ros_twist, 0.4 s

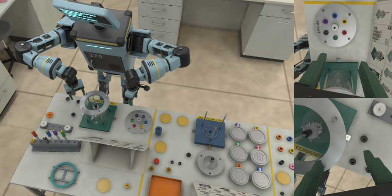R 385 -92 253, -1 1 -100, 61 -79 -1, 70. L 385 282 316, 1 -1 -100, 98 -19 1, 56. Base. Camera 1224 545 1539, -58 -12 -81, -21 98 0

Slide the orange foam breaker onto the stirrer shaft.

right_twist: {linear: {x: 0.038, y: -0.205, z: -0.103}, angular: {x: 0.00, y: 0.00, z: 0.00}}
right_gripper: {position: 0.070}
left_twist: {linear: {x: 0.000, y: 0.000, z: 0.000}, angular: {x: 0.00, y: 0.00, z: 0.00}}
left_gripper: {position: 0.056}
cmd_vel: {linear: {x: 0.000, y: 0.000}, angular: {z: 0.000}}
